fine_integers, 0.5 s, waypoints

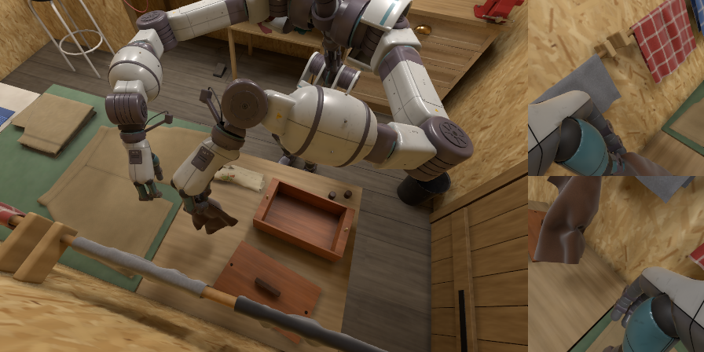R 875 -124 964, 0 0 -100, 79 61 0, 40, tips 21 28 153, 30 88 155, 5 88 155. L 869 109 1156, 16 0 -99, -99 2 -16, 0, tips 20 -48 154, 30 -64 155, 5 -61 154. Camera 974 356 1690, -40 -27 -88, -59 81 2
87534,-12400,96387,-13784,-28204,-1,3997,2141,2781,15342,2953,8829,15476,544,8807,15464,86921,10902,115579,-21157,21615,-1750,0,2046,-4847,15389,2994,-6415,15535,513,-6050,15356

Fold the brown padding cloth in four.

87525,-12401,96392,-13783,-28204,-3,4011,2145,2761,15344,2952,8833,15473,548,8783,15459,86897,10878,115607,-21152,21619,-1755,22,2603,-8613,13637,2826,-3753,14249,688,-5097,14850
